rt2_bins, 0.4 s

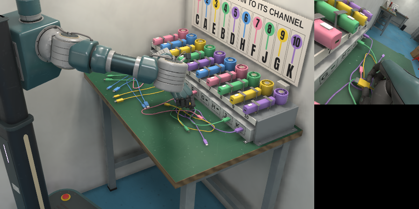R 458 -373 31, 18 -8 -98, -34 -94 2, 5, tips 18 33 106, 19 60 109, 7 46 62, -10 43 55, -22 42 51. Base. Camera -606 -1108 892, 64 54 -55, 64 -76 0

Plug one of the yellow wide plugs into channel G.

0 130 127 127 127 129 127 255 128 129 128 128 128 128 128 128 128 128 128 128 128 128 128 128 128 128
